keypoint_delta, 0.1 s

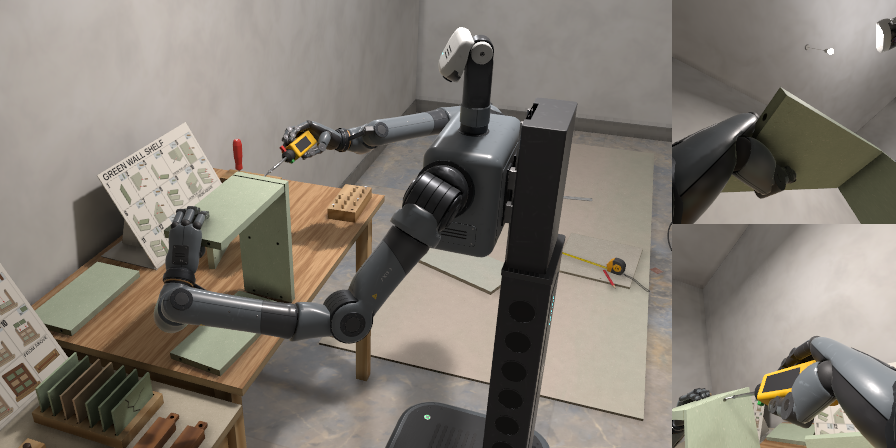R -108 755 1774, -55 23 -80, -72 -62 31, 36, tips 18 23 123, 26 73 125, 6 78 124, -15 69 121. L -300 762 1395, 11 2 99, 0 100 -2, 11, tips 17 -32 123, 25 -59 124, 6 -59 124, -14 -59 121. Base. Camera 1092, -1 48 88, 100 1 0

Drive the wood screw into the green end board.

R502500504489491504511509494t509554468i496461483m501480493r497499500 L501500500499487501499509500t511448464i497531482m500517491r501508497 B500500500
